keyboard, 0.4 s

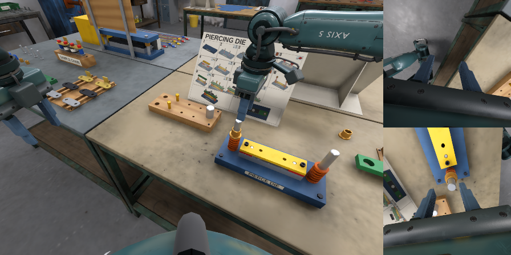R 149 295 385, 0 100 1, -54 1 -84, 48. L -330 266 278, 0 100 -1, 27 1 96, 51. Base. Head 0 43. Camera 479, 0 68 73, 100 0 0

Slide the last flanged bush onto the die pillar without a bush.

R> d90 f19 w16 i3 e18 l1
